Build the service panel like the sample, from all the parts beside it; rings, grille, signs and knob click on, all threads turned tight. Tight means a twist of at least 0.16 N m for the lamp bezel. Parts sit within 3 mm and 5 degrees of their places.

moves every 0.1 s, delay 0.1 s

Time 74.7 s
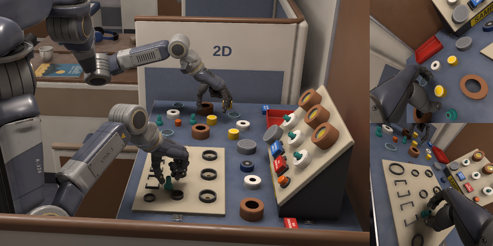C527 R492666490501600500581500559024t515527624i523566626m506567625r490540566l479539560e435643410 L525664589500600500400500507065t515493625i524414625m506413625r490460566l479461560e427636607

R499502499t501508498i500496499m500495498r500501498l500500498
R499501499t500504500i500496500m500496500r500500501l500501500
Rt500501501i500497501m500497501r500500501l500500501
Rt500500501i500496500m500497501l500500501
Ri500499500m500500499
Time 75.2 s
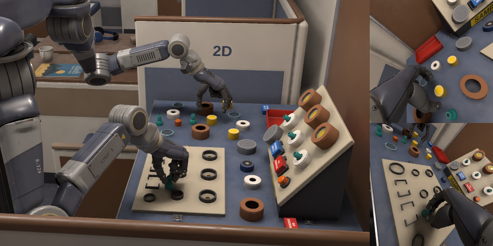C527 R492667490501600500581500559010t515534624i524559626m506559625r490540566l479539560e435644410 L525664589500600500400500507065t515493625i524414625m506413625r490460566l479461560e427636607

Rt501505499i500497499m500498499r500500498l500500499
R499494499500502500500t501509497i499496498m500497498r500500497l501500497
R500486498500503500500t500505498i499497498m500498499
R504484491500506500500i499496499m500497500r500500497
R510487481500510500500t500505499r500500497l500500497
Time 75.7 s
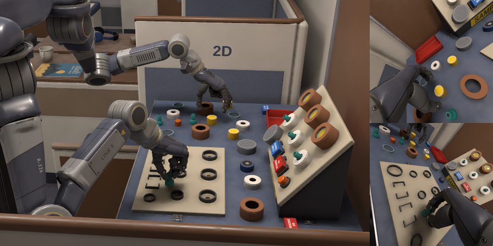C527 R492663489501600500583500556007t515536624i523558625m507558624r490540563l479539557e437643410 L525664589500600500400500507065t515493625i524414625m506413625r490460566l479461560e427636607

R512492478500511501500
R510496481500508500500m499498499r500500497
R506501488500504500500l500501498e497498495
R502505495500502500500r500501498
R500505499t501507498i500496499m500497499
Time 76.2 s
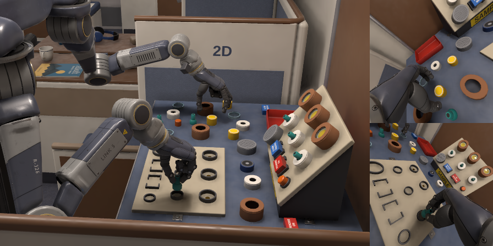C527 R497661481500600500590500544007t515535624i523558625m506557625r491540560l479539554e436643409 L525664589500600500400500507065t515493625i524414625m506413625r490460566l479461560e427636607

hold
Rr499501499l500501499
hold
Li500501500m500501500
R498502499500500499500t500507498r500501499l500501499 L499502499t500496500i500505500m500505500
R497505499500500497500 L499507498
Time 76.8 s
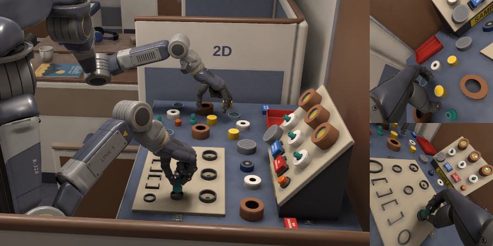C527 R497662481500600500590500543007t515536624i524557625m506557625r490541558l478541552e435643409 L525664589500600500400500507065t515493625i524414625m506413625r490460566l479461560e427636607

R497506499 L499512499i500505500m500505500
R498507500 L498514499t500496500i500504500m500504500
R499508500 L499512499
R499508499 L499509500t500496500
R499505499 L499506500i500502500m500501500
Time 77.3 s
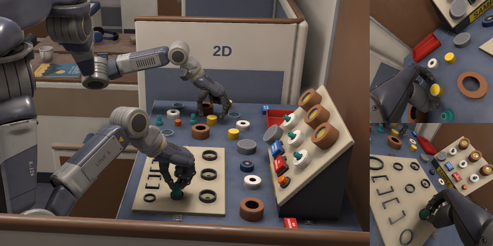C527 R497666481502600500590498543006t515536624i524557625m506557625r490542557l478542552e431644409 L525670589500600500400500507053t515488625i524421625m506420625r490460566l479461560e425639605

Lt500493499i499504499m500504499r500500498l500500498
Lt500499500i500501500m500501500r499500500l500501500
Li500499500l500500501
Rt501506499 L499499499t500501500i500500501m500500501r500500501l500500501
Rt500503499i499498499m500498499 Lt500491500i500509500m500509500
R499499500t500499500i500501500m500501500 L499500499t500498500i500501500m500501500
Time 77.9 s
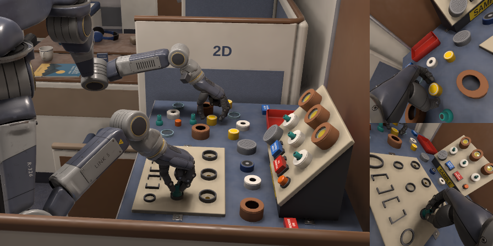C527 R497667480502600500590498543006t515536624i524557625m506557625r490542557l478542552e430645409 L525671589500600500400500507047t515484625i524422625m506422625r490460566l478461560e425640604

Rt500498500i500502500m500502500 Lt500491499i500504499m500503499r500500499l501500499
R499499499t500497500i500503500m500503500 Lt500496500i500506500m500505500r500501500l501500500
Rt500496500i500504500m500504500 Li500505500m500504500r500500501
Rt500492500i500509500m500509500r500500502l500499501 Lt500497500i500504500m500504500r500500501
R500491499t500486500i500515500m500515500r500499504l501498505 Lt500499500i500501500m501500500
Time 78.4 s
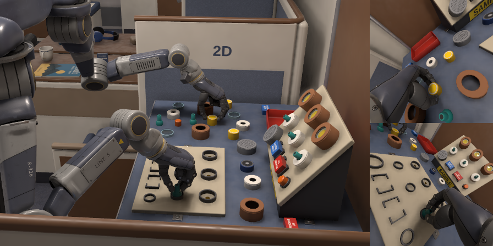C527 R497667480502600500590498543013t515532624i524560625m506560625r490542557l478542552e430645409 L525672589500600500400500507031t515476624i524430626m506430625r490460566l479461559e425640604

R502478498m500513500l500499504 Lt501494498i499504499m500502499r500500498l500500499
R511473492500504500500 L499494499t501491498i499505499m500504499r500500497l500500497
R524475484500512500500r500500502l500500502e527489499 L499484498t501491498
R532483479500517501500r500500502e526489500 L499475488t501490498i499506499m500504499r500500497l501500497
R533491478501518501500e520492502 L497472474r500500497l501499497
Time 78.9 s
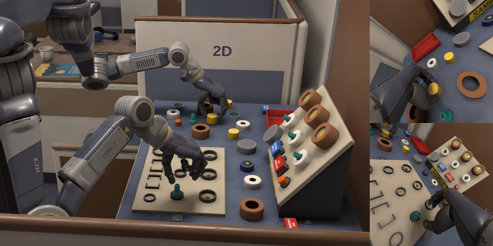C527 R503657477502600500593498536041t515519624i524575625m506575625r490541561l478540556e439642409 L525669588500600500400500507029t515475624i524431625m506431625r490460564l479461557e426639605

R534497479501519500500r500500502l500500502e518493503 L496477460t501489498i499507499m500505499e516496502
R534499481500519500500r500500502 L495486451t501488497i499508498r500500497l500500498e519500497
R537499483500518500500r500500502 L495494446t501489498r500500497l500500498e521504491
R540499484500518500500 L495499445t501487497m500505498l500500498e523505488
R544500483500515500500r500499501l501499501 L495500445t501485497i499508498m500506498r500499497l500499498e525504486
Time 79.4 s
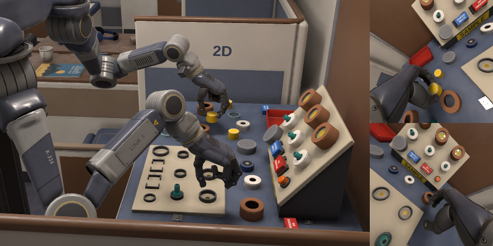C527 R522654466500600500600500501042t515518624i524575625m506575625r490541565l478540559e450637411 L523659567500600500400500507028t515475624i523431625m506432625r490460560l479460554e434638604

R548500482500508500500r500499501 L495500445t501483496i499509498e528504484
R550500482500503499500 L495500446m500506498l500499499e530503482
R550500482 L495501449r499499499l500499499e529502481
R547504483 L495503458e523501483
R544510485 L496506471
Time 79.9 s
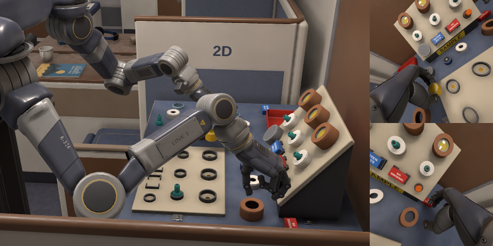C527 R549655457499600500599501486042t515518624i524575625m506575625r490540566l479539560e463627414 L521659537499600501400499507028t515474624i524432626m506432625r490459557l479459552e449640595

R533515489 L497508485t501487496i499508498m500505498r500498499
R518517494 L498508494t501489497i499507498m500504498
R506516497 L499505499m500504499
R500512499
R499506500
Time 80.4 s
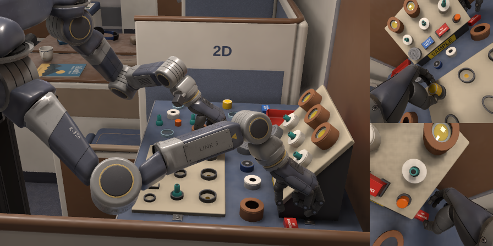C527 R564662452500600500599500487042t515518624i524575625m506575625r490540566l479539560e469624418 L520663529499600500400499507028t514475624i524432625m506432625r490457556l478458551e452641591

R499502500
R499500500
hold
hold
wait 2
L499500501
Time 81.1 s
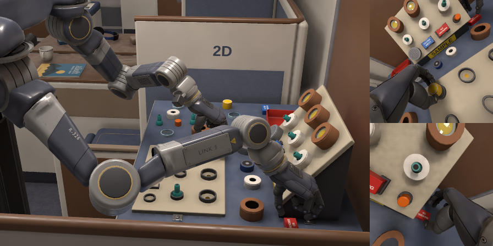C527 R564664452500600500599500487042t515518624i524575625m506575625r490540566l479539560e469624418 L520663529499600500400499507028t514475624i524432625m506431625r490457556l478458551e452641591

hold
hold
L499500500
L498503501
L497505501
L498507500
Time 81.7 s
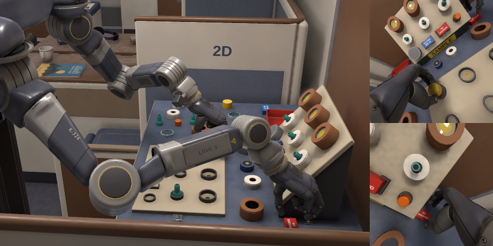C527 R564664452500600500599500487042t515518624i524575625m506575625r490540566l479539560e469624418 L520664529499600500400499507028t514475624i524432625m506431625r490457556l478458551e451642591

L499508500
L499509500t502489498
L499507500
L498504500
hold
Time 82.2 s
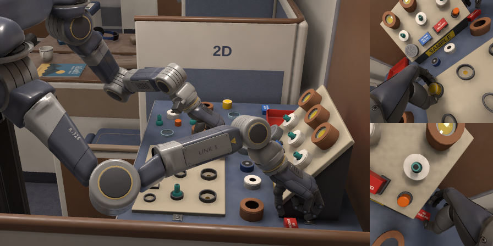C527 R564664452500600500599500487042t515518624i524575625m506575625r490540566l479539560e469624418 L520669529499600500400499507028t515475624i524432625m506432625r490457556l478458551e448643590

L499500500t502488497m500505498
Lt502486496i499508498
Lt501489498i499506499
Lt500496500i500502500m500501500
L499499500t500501500i500499500m500499500
Lt500502500i500498500m500497500
Lt500503500i500497500m500496500
Lt500504500i500496500m500496500
L499498501t500512500i500488500m500489501r500502504l500500503
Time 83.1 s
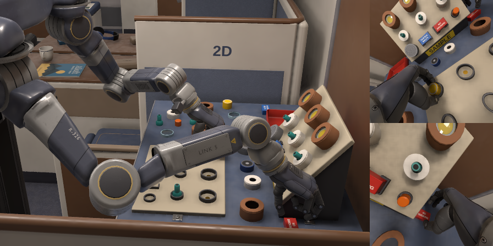C527 R564664452500600500599500487042t515518624i524575625m506575625r490540566l479539560e469624418 L520669529499600500400499507033t515477624i524429625m506429625r490457556l478458551e448644590

L502489505500502500500t500515500i500485500m500486501r500501504l500501503
L507481512500503500500m500488500r500502507l501502506
L514483525500507500500l500501503e504486519
L521490538500512500500r500500504l500500503e497483525
L526495545500514500500r500500502l500500502e494483525
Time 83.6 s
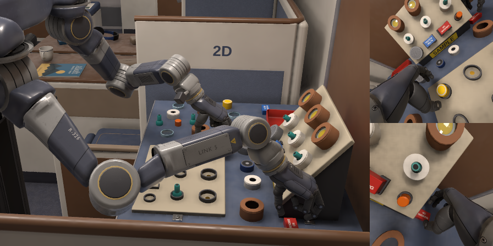C527 R564664452500600500599500487042t515518624i524575625m506575625r490540566l479539560e469625418 L523663535499600501401499513064t515492624i524414626m507414625r490459562l479460556e450640595

L526498545500515500500r500500502e496483522
L525499543500514499500e499483518
L523499539500512499500r500500502l500500501e502485514
L517499530500508500500e504488509
L511499519
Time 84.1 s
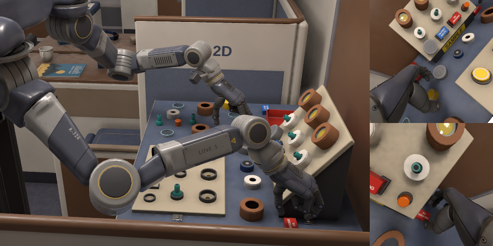C527 R564664452500600500599500487042t515518624i524575625m506575625r490540566l479539560e469624418 L538662559500600501407499538065t515493624i524413626m507414625r490459565l478460558e448631606

L505502509500501499500l501501501
L500505502r500501500
L498505499
hold
hold
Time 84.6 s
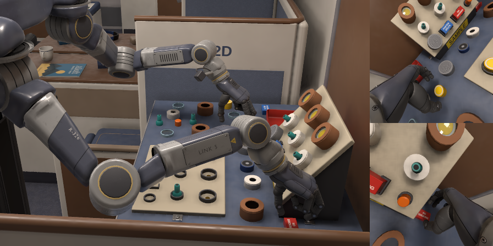C527 R564664452500600500599500487042t515518624i524575625m506575625r490540566l479539560e468624418 L541664564500600500409500541065t515493624i524413626m507414625r490460566l479461560e448630607

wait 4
L499499499
hold
hold
hold
L499507500t500492500i500508500m500508500
L499515499t500488500i500512500m500512500
L499517499t500488500i500512500m500512500
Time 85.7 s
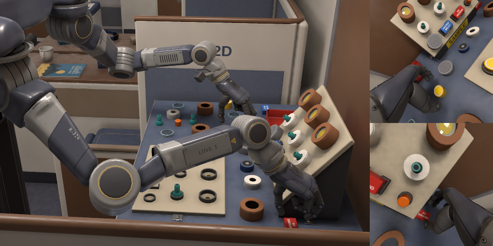C527 R564664452500600500599500487042t515518624i524575625m506575625r490540566l479539560e469624418 L541665564500600500409500541063t515492624i524415626m506415625r490460566l479461560e448630606

L499514500t500490500i500512500m500512500
L498509500t500490500i500506500m500507500
L498504500t500492500i500506500m500505500
L499501500500500500500t500497500i500504500m500504500
Lt500498499m500502499
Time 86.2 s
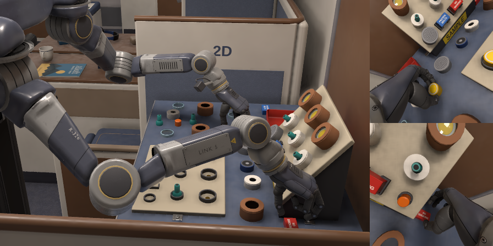C527 R564664452500600500599500487042t515518624i524575625m506575625r490540566l479539560e469624418 L541671564500600500409500541031t515476625i524430626m506431625r490460566l479461560e446633604

Lt501492497i499505498m500505498r500500498l500499498
Lt502484496i499507498m499507498r500500497l501500497
Lt502483496i499507498
L499498499i499508498m500507498r500500497l501500497
L499490499t501484496i499509498m500508498r500500497
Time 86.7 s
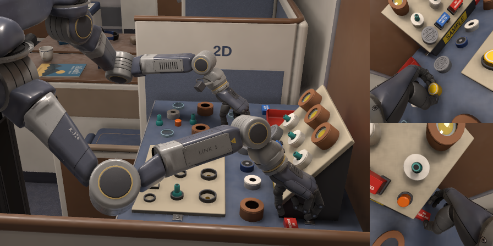C527 R564664452500600500599500487042t515518624i524575625m506575625r490540566l479539560e469624418 L541672564500600500409500541028t515475624i524432625m506432625r490460564l479461557e447633604

L498481496l500500498
L495475486500502500500r500500497l500500498e510489505
L491473474500503500500e513489503
L488480462500504500500r500500497l500499498e514495497
L486489454500505500500e515500492
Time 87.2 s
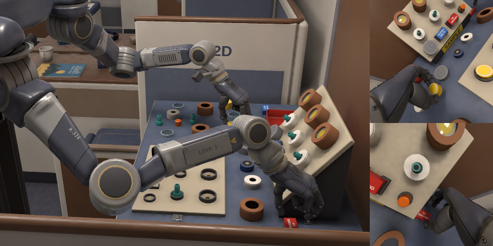C527 R564664452500600500599500487042t515518624i524575625m506575625r490540566l479539560e469624418 L539661556500600500410500544028t515475624i524432625m506433625r491460560l479461554e450630606

L485495450500506500500e516501489
L485498450500507500500r500499499l500499499
L485499450500507500500
L484500450500507500500
L484500450500507500500t500484496m500508497r499499499l500499499e521499482
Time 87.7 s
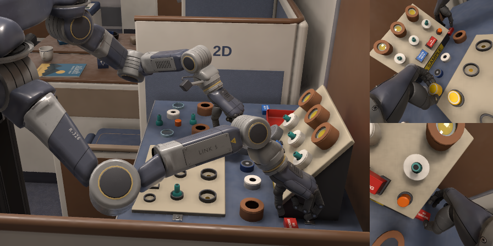C527 R564664452500600500599500487042t515518624i524575625m506575625r490540566l479539560e469624418 L531659529500600501416499554028t515475624i524432625m506433625r491460558l479459552e458631600

L485500451499507500500e522497481
L485499451499507500500
L485499451500507500500r500499499
L485499451500507500500
L485500452500506500500e521496472
